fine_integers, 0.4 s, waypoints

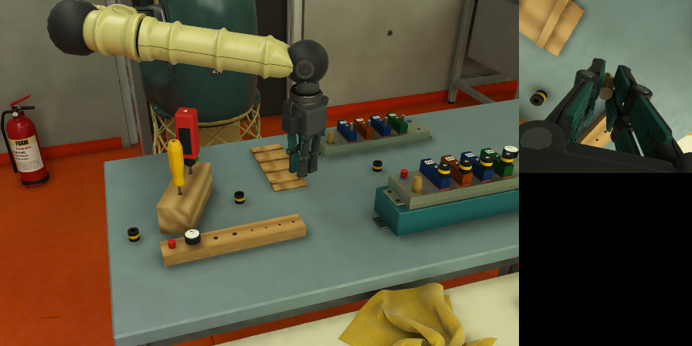R 786 50 108, 0 0 -100, 94 34 0, 13. Base. Camera 1681 -320 677, -82 25 -52, 30 95 -2
78635,5012,10764,18088,25681,-44,1324,0,0,0

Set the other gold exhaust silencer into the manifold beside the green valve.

72315,18680,13000,12759,28732,-33,36,-3,4,-1
